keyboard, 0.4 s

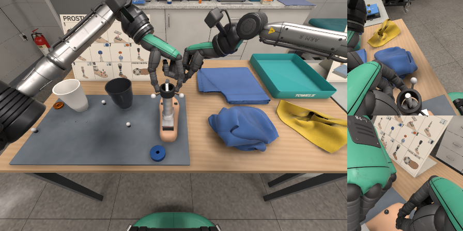R 33 278 392, -41 88 -23, -49 0 87, 0, tips 15 40 124, 17 51 125, 6 44 69, -10 41 61, -21 40 55. L -17 251 308, 1 88 -48, -100 0 -3, 24, tips 15 -20 124, 15 -72 125, 6 -45 64, -10 -43 56, -22 -41 51. Base. Head 0 42. Camera 1268, 0 77 64, 100 0 0

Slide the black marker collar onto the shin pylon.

L> f6 x15
